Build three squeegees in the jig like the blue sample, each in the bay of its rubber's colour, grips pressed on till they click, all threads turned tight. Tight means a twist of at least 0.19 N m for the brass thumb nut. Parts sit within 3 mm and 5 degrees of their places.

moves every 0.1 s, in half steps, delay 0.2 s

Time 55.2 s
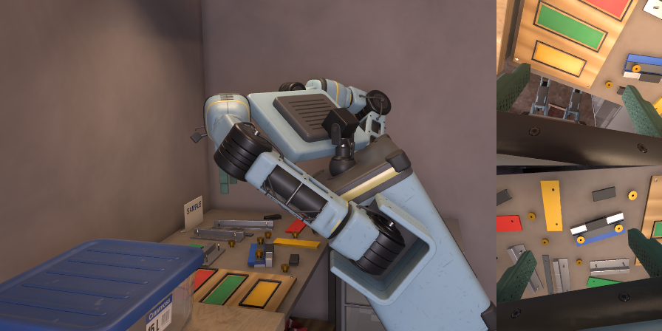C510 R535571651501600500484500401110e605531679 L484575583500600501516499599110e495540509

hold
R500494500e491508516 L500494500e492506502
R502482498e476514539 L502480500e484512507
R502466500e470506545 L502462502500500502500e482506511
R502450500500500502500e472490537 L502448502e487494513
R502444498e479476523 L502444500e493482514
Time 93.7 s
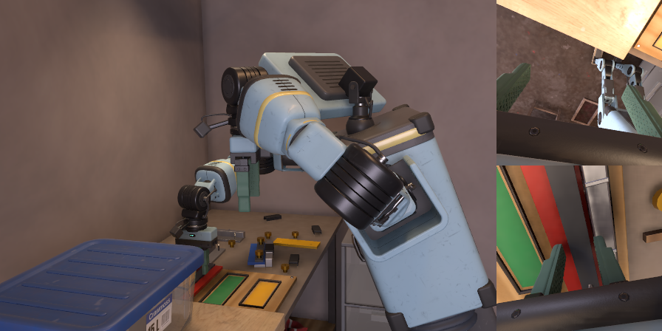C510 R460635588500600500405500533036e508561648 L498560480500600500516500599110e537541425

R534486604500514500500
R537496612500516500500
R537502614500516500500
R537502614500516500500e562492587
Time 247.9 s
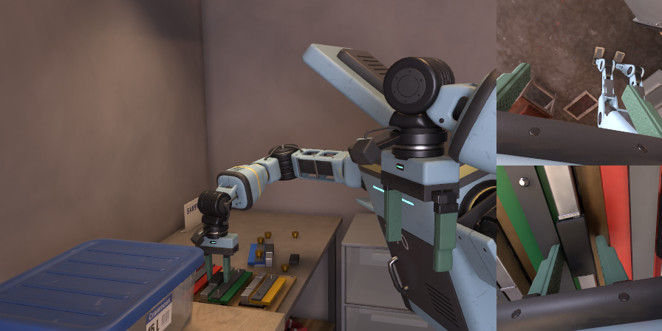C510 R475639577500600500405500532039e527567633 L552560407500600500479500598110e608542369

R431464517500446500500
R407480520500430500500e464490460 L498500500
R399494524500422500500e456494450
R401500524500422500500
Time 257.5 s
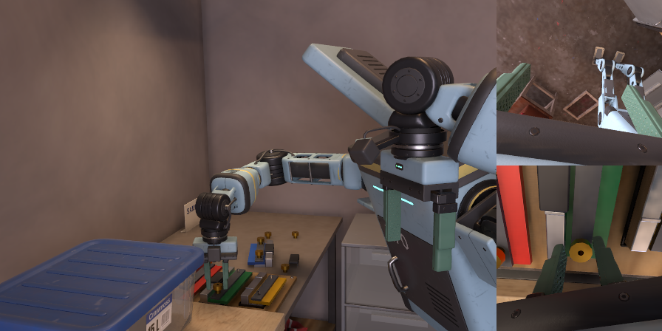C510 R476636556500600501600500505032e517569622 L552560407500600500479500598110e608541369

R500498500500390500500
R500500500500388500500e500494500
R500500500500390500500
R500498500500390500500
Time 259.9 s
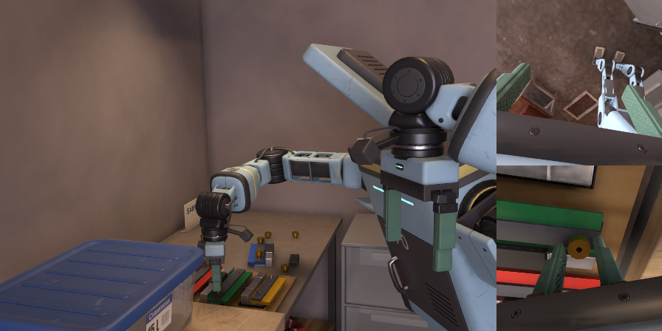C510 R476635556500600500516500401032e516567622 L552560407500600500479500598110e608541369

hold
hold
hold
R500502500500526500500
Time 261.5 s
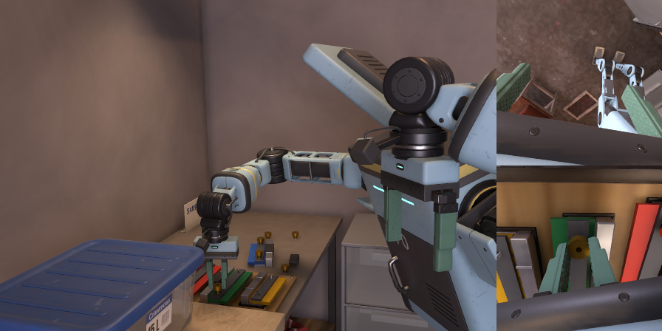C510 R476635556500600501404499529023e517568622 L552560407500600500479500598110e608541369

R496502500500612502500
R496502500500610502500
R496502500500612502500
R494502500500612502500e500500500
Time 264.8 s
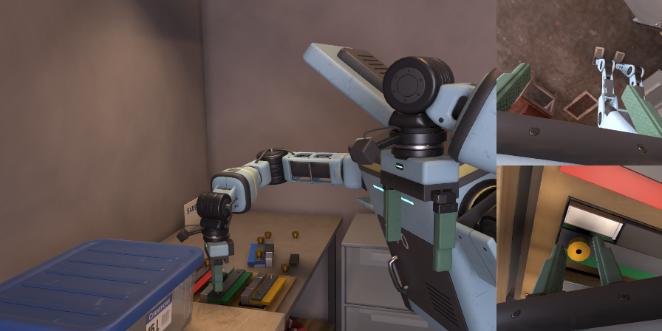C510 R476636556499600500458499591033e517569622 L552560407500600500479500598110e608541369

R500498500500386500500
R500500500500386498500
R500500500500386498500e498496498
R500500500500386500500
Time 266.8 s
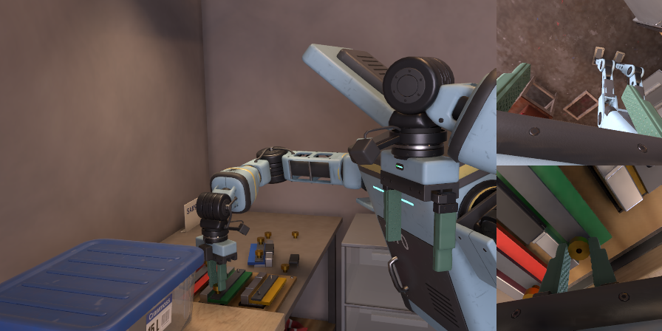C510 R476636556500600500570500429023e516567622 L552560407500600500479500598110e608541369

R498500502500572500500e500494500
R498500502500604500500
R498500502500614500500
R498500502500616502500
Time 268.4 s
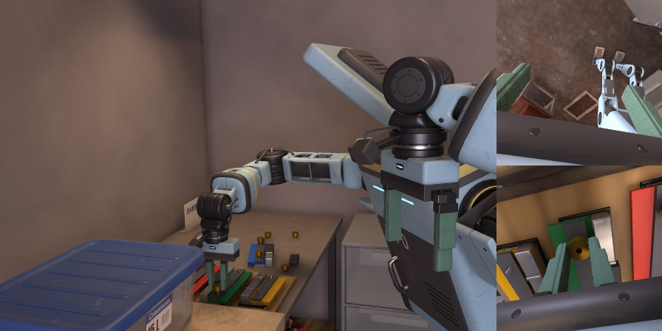C510 R476636556499600500414499550023e517568622 L552560407500600500479500598110e608541369

R496500502500614502500e500498500
R496500502500614502500
R496500502500616502500
R496500502500616502500
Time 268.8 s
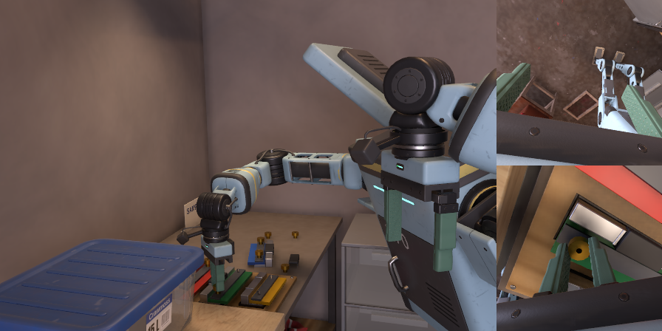C510 R476636556500600501480499598023e517569622 L552560407500600500479500598110e608541369

R496500502500614502500e500498500
R496500502500616502500
R496500502500616502500
R498500502500616502500
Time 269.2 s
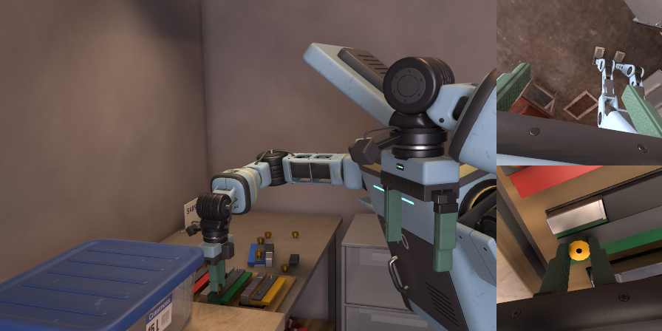C510 R476636556500600500560500580023e517569621 L552560407500600500479500598110e608541369

R498500502500614502500e500498500
R498500502500588502500
R498500502500546500500
hold
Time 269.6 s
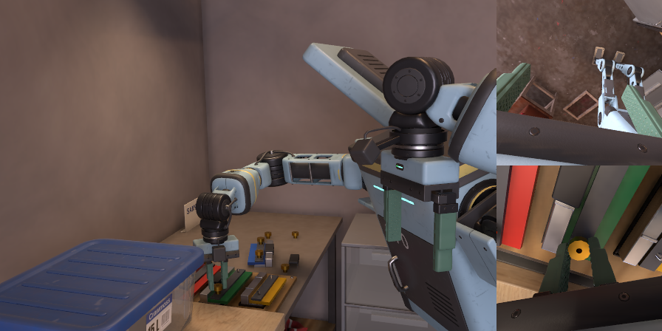C510 R476636556500600500600500510023e517570622 L552560407500600500479500598110e608541369

hold
R498500502500498502510
hold
hold
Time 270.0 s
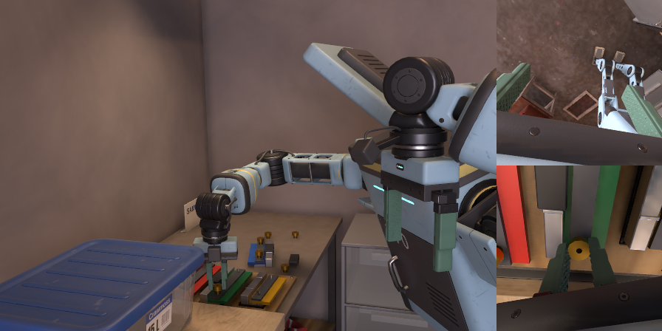C510 R476636556500600500600500498023e517570622 L552560407500600500479500598110e608541369

hold
R500500500502492500500
R500500500502452500500
R500498500500408500500
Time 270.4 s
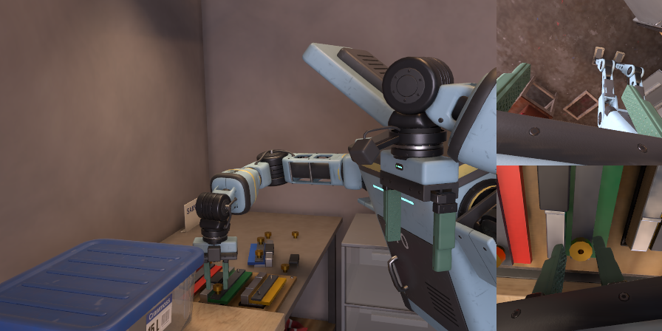C510 R475636556500600500600500499033e517570622 L552560407500600500479500598110e608541369

R500498500500386498500
R500500500500382500500e500492502
R500500500500384500500
R502498500502382500500
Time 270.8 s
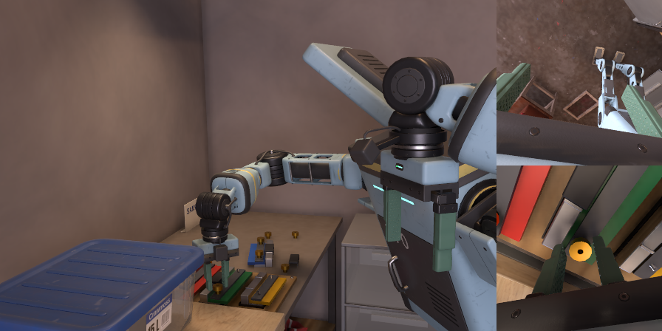C510 R475636556500600501579500561033e517569622 L552560407500600500479500598110e608541369

R500498500502380500500
R500502500500382500500e500496500
R500500500500384500500
R500500500500382500500
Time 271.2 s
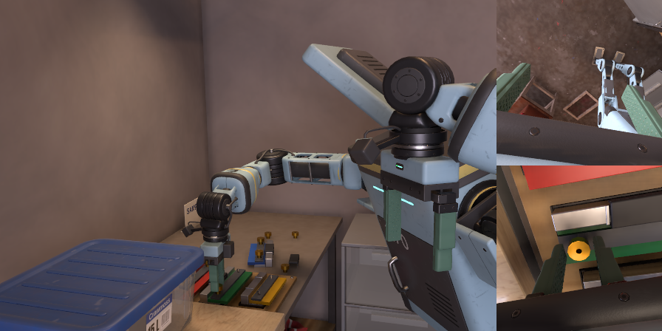C510 R476636556499600501504499600033e517569622 L552560407500600500479500598110e608541369

R500500500502382498500
R500500500502382500500e498494498
R500500498500382500500
R500500500500382498500
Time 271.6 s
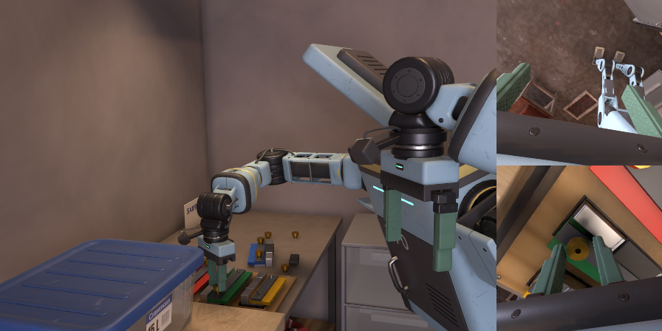C510 R476636556499600501426499568033e517568622 L552560407500600500479500598110e608541369

R500500500500382498500
R500500500500382500500e500494500
R500500500500382500500
R500500500500390500500
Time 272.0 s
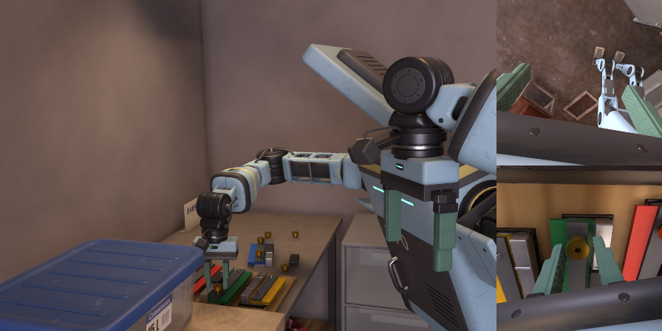C510 R476636556499600500401499487033e517568622 L552560407500600500479500598110e608541369

R500502500500430500500
R498502500500476500484
hold
R500500500
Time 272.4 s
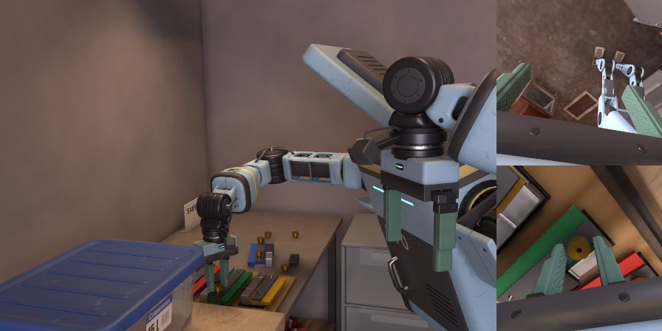C510 R476636556499600500428499431033e517568622 L552560407500600500479500598110e608541369

hold
R500500500500508500500
R500500500500548500500
R500500500500590502500e500498500
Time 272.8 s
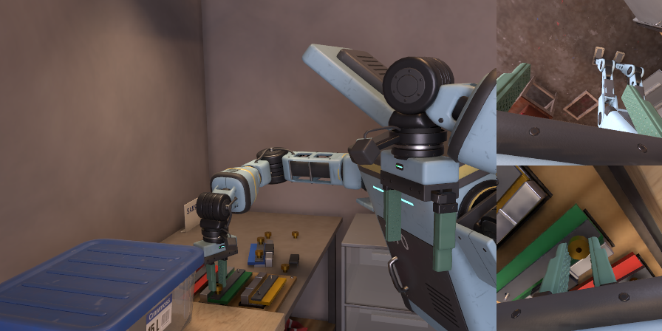C510 R476636556500600500428500431023e517568622 L552560407500600500479500598110e608541369

R498500498500610502500
R498500498500616500500
R498500498498616502500e500500500
R498500498498616502500
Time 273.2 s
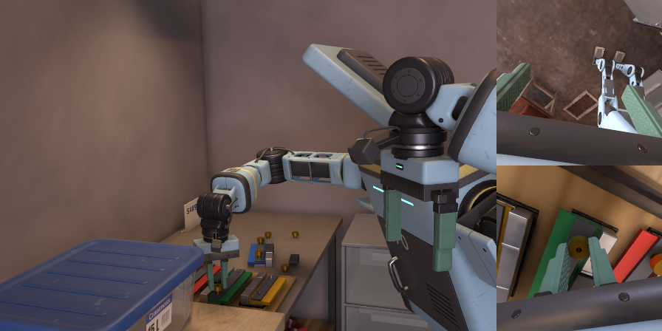C510 R476636556499600501401499489023e517568622 L552560407500600500479500598110e608541369

R496500500500616502500
R496500500500616502500
R496500500500616502500e500498500
R496500500500616502500
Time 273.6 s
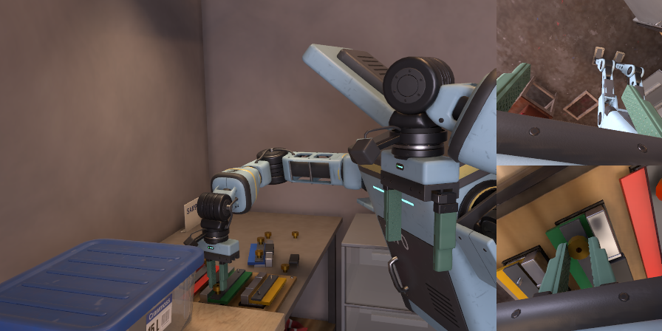C510 R476636556500600501427499568023e517569622 L552560407500600500479500598110e608541369

R494500500500616502500
R494500502500618502500
R494500502500616502500e500498500
R494500502500618502500
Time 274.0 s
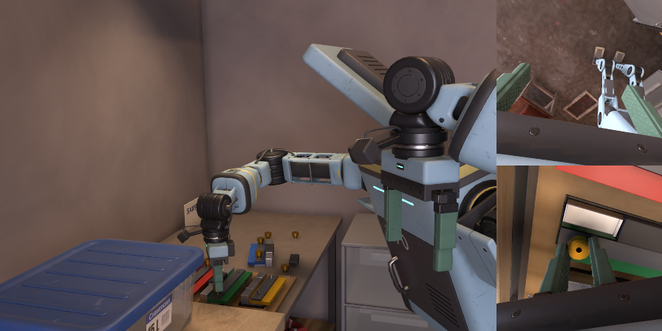C510 R476636556500600501504499600023e517569622 L552560407500600500479500598110e608541369

R496500502500616502500
R496500504502608502500
R496500504502570502500
hold
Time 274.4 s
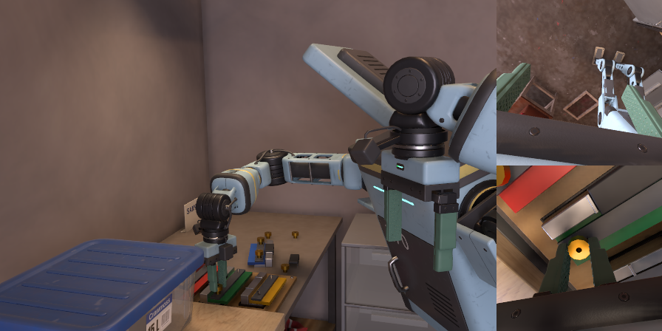C510 R476636556500600500577500563023e517570622 L552560407500600500479500598110e608541369

R498500504500508502500
hold
hold
R496500504500502500510
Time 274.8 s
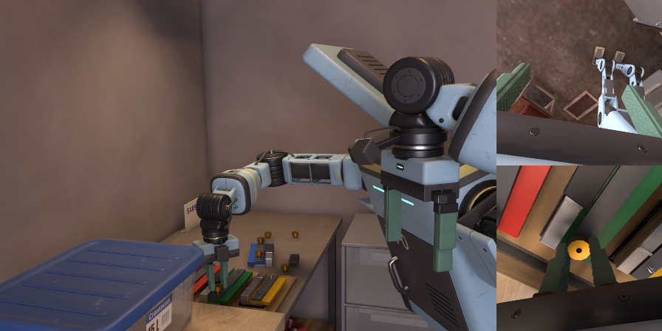C510 R476636556500600500589500546023e517570622 L552560407500600500479500598110e608541369

hold
hold
hold
hold
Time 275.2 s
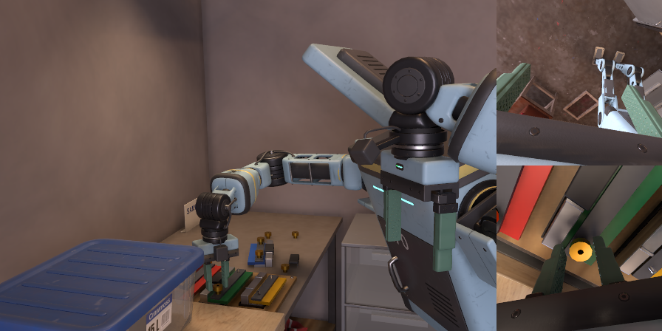C510 R475636556500600500589500545033e517570622 L552560407500600500479500598110e608541369

hold
hold
R500482498
R500464500500494500512
R500466510500462500500e506480508
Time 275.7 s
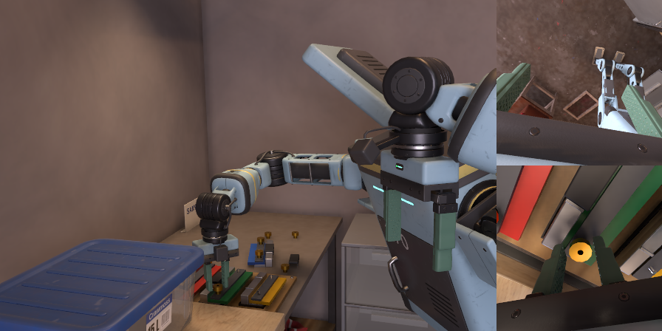C510 R475635556500600500589500545033e517570622 L552560407500600500479500598110e608541369

R499480520500428500500e509484512
R499492524500410500500e511492514
R499498526500406498500
R499500526500404498500
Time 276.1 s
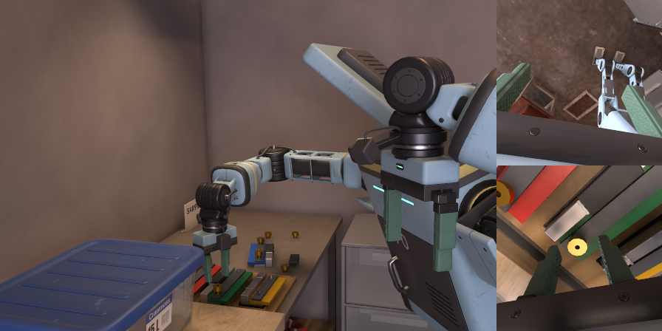C510 R475630560499600500561500579045e519567624 L552560407500600500479500598110e608541369

R499500526500406500500
R499500526500406500500
R499500526500404500500
R497502526500404500500e513494515
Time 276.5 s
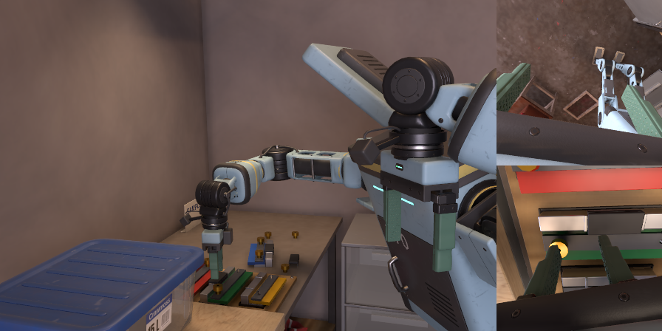C510 R475630565500600500495500600045e521567628 L552560407500600500479500598110e608541369

R497502526500406500500e513492515
R499500526500406500500
R499500526500408500500
R499500522500418500500
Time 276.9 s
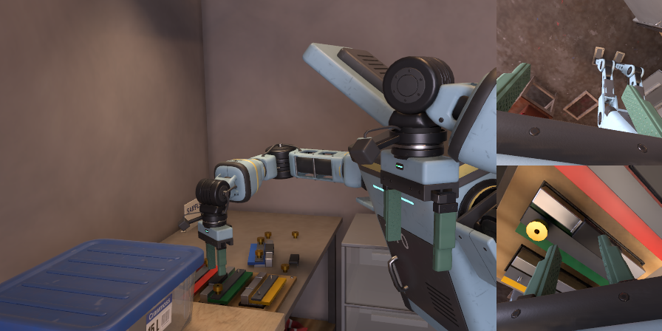C510 R475630571500600500432500573045e524566631 L552560407500600500479500598110e608541369

R499500518500434500500
R500500510500462500500
R498500502500486500500
hold
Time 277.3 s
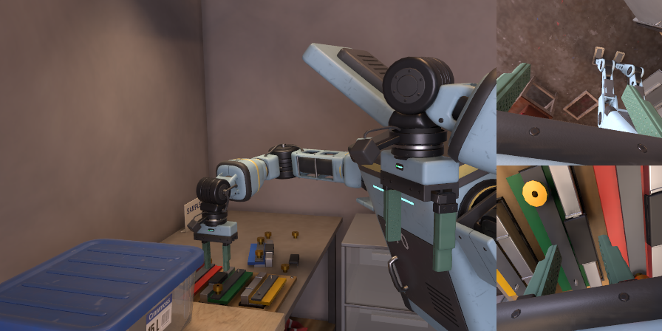C510 R474630575500600500406500534045e526567633 L552560407500600500479500598110e608541369

R500500500
R502504502
R502520506
R504536510
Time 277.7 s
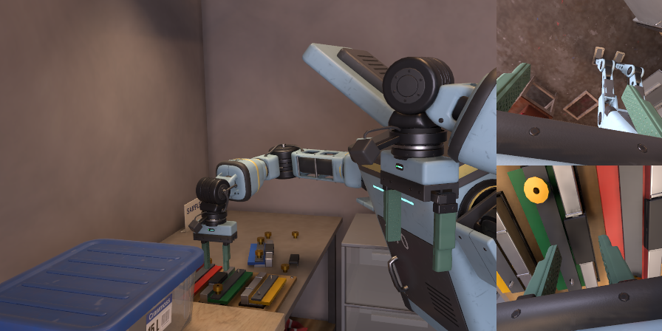C510 R474630575500600500405500533045e526567633 L552560407500600500479500598110e608541369

R502540508
R500534504
R500520502
hold
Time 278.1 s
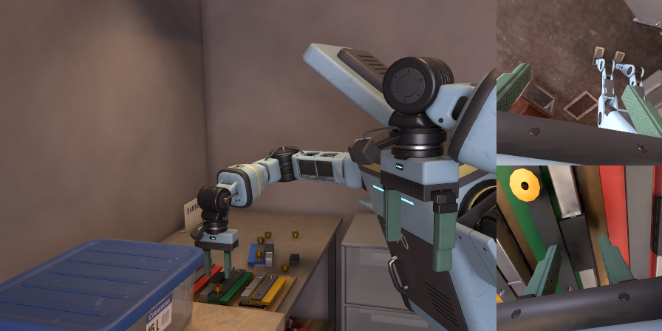C510 R475638576500600500406500533045e527570633 L552560407500600500479500598110e608541369

hold
R500500500500500500460
R500500500500500500460
R500500500500500500460
